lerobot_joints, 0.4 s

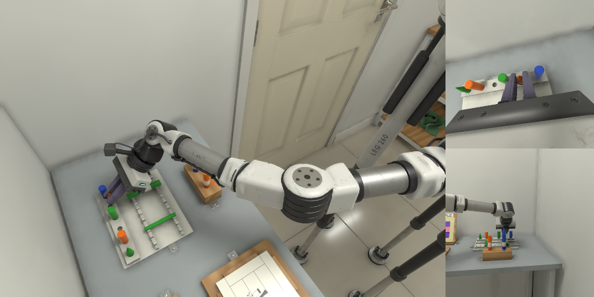R joints 32 88 99 55 134 69 -83, 734 -624 61, 70 -22 -68, -30 -95 1, 12. Torso joints 609. Base. Camera 865 -164 739, -51 -39 -76, -65 76 5
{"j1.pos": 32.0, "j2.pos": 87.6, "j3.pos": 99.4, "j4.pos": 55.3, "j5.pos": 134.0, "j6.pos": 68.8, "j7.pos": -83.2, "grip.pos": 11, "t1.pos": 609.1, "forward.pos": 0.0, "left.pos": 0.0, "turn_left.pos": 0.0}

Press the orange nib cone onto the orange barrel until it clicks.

{"j1.pos": 21.8, "j2.pos": 92.4, "j3.pos": 98.2, "j4.pos": 82.7, "j5.pos": 134.1, "j6.pos": 82.1, "j7.pos": -93.8, "grip.pos": 0, "t1.pos": 609.0, "forward.pos": -0.1, "left.pos": 0.0, "turn_left.pos": 0.0}
